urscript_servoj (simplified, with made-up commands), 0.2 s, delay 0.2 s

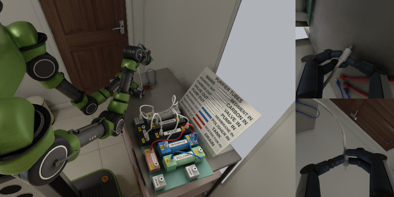R joints -45 46 90 -12 -84 -50, 618 340 1252, 42 88 -22, -57 45 69, 3, tips 0 -9 125, 12 10 131, -12 12 132. L joints 24 15 92 1 -101 -66, 604 360 871, 55 -41 -72, -50 54 -68, 0, tips 0 8 128, 12 -12 131, -12 1 127. Torso joints 628. Base. Camera 250 -514 1757, 30 65 -70, 91 -41 1
right: servoj([-0.7769, 0.7956, 1.5696, -0.2094, -1.4708, -0.8755])
right: rq_move(249)
right: set_thumb([0.000, -0.009, 0.125])
right: set_index([0.012, 0.010, 0.131])
right: set_middle([-0.012, 0.012, 0.132])
left: servoj([0.4161, 0.2660, 1.6055, 0.0149, -1.7609, -1.1533])
left: rq_move(255)
left: set_thumb([0.000, 0.008, 0.128])
left: set_index([0.012, -0.012, 0.131])
left: set_middle([-0.012, 0.001, 0.127])
set_torso([0.628])
set_base([0.000, 0.000, 0.0000])

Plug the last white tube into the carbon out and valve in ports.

right: servoj([-0.7673, 0.7809, 1.6002, -0.1841, -1.4917, -0.8665])
right: rq_move(255)
right: set_thumb([0.000, 0.009, 0.110])
right: set_index([0.012, -0.008, 0.118])
right: set_middle([-0.012, -0.009, 0.117])
left: servoj([0.4145, 0.2719, 1.6265, 0.0145, -1.7876, -1.1515])
left: set_thumb([0.000, -0.002, 0.122])
left: set_index([0.012, 0.007, 0.118])
left: set_middle([-0.012, 0.005, 0.124])
set_base([0.000, 0.000, -0.0001])
